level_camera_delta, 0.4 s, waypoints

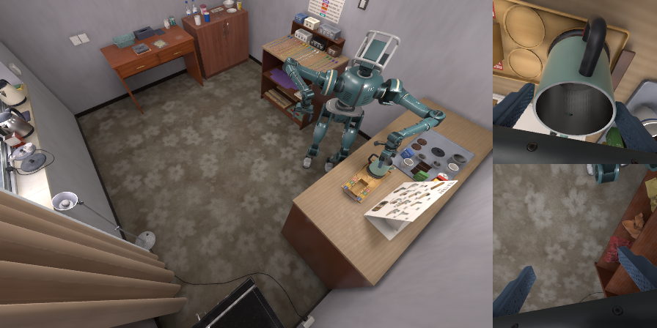R 384 1094 1112, 0 100 0, 95 0 -30, 110. L 904 1165 757, 16 97 -20, 78 0 63, 103. Base. Camera 1298, -2 84 54, 100 3 0

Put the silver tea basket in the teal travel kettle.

R500500500 L543453504501496501500 B500500500
